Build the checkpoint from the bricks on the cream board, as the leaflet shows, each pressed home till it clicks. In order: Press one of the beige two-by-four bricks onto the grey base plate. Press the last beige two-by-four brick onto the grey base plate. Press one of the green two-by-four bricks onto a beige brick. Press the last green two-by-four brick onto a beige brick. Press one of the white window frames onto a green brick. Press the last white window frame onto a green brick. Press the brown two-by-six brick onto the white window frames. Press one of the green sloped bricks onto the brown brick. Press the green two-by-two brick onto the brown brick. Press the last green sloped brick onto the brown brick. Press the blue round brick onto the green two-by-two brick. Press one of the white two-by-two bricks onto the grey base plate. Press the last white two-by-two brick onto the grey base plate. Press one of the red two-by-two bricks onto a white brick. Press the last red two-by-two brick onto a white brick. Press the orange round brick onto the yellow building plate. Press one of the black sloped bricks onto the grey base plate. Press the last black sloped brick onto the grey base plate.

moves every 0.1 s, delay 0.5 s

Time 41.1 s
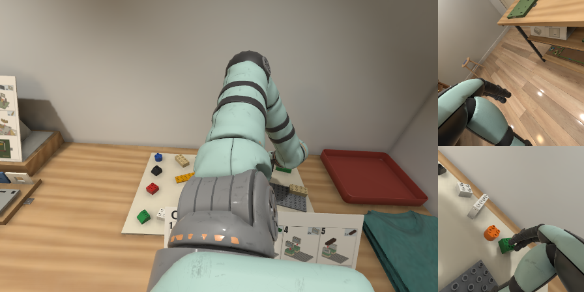C540 R548643395492600501496499600075t513496604i520583605m505583605e516539360 L427633197505600499599495489081t513510603i518411604m503411605e501633173 E416538

R441498517499485503500
R441499517499485503500
R442499518498485503500
R444499518498486503500
R450502515499488502500
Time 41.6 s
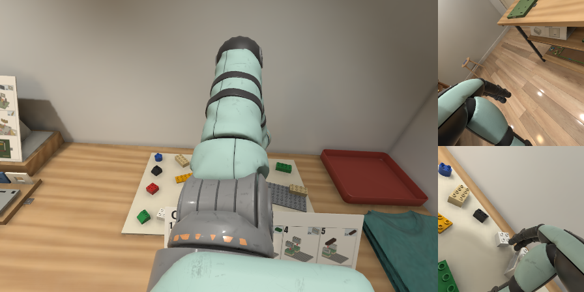C540 R515643405487599496468500595075t513496604i520583605m505583605e512535359 L427633197505600499599495489081t513510603i518411604m503411605e501633173 E416538

R459504512500490502500
R473506508500493502500
R486508503500496501500
R494505500
R499501499
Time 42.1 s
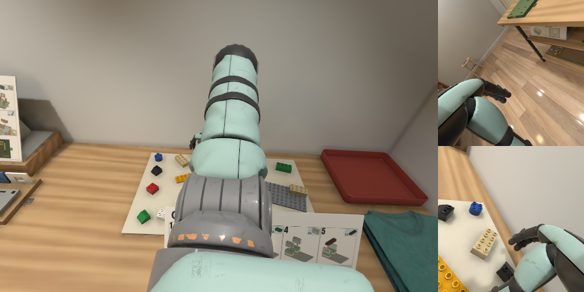C540 R483643415484598488443501582075t513496604i520583605m505583605e511542361 L427633197505600500599495489081t513510603i518411604m503411605e501633173 E416538

hold
hold
hold
hold
R502498499
